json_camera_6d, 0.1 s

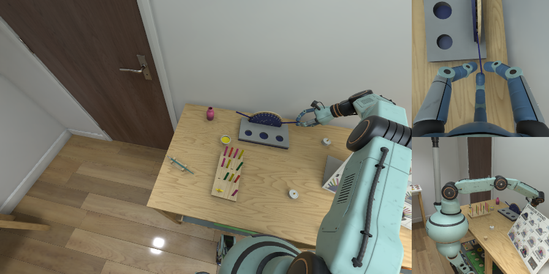R 489 -75 850, -54 25 80, 65 -48 59, 14, tips 0 -15 147, 13 8 147, -12 7 147. Base. Head 12 57. Camera 756, 0 -54 -84
{"arm": {"position": [0.489, -0.075, 0.850], "rotation": [-0.538, -0.837, -0.097, 0.649, -0.485, 0.587], "gripper": 0.014, "thumb": [0.000, -0.015, 0.147], "index": [0.013, 0.008, 0.147], "middle": [-0.012, 0.007, 0.147]}, "base": [0.000, 0.000, 0.000], "head": [0.211, 0.995]}

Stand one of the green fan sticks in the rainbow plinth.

{"arm": {"position": [0.489, -0.075, 0.849], "rotation": [-0.538, -0.837, -0.097, 0.649, -0.485, 0.587], "gripper": 0.018, "thumb": [0.000, -0.018, 0.147], "index": [0.015, 0.008, 0.147], "middle": [-0.015, 0.008, 0.147]}, "base": [0.000, 0.000, 0.000], "head": [0.209, 0.993]}
